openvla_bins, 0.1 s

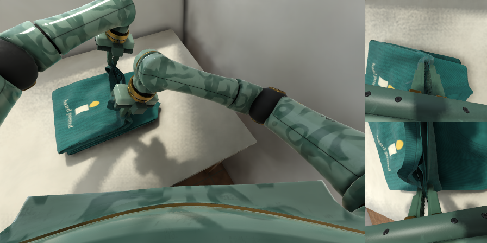R -185 -30 466, -59 40 70, 74 -9 67, 8. L -271 -231 555, -49 36 79, 80 -16 57, 8. Base. Camera 1310, 0 -47 -89

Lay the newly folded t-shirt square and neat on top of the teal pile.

130 129 132 127 125 129 9 131 129 132 128 128 128 19 128 128 128
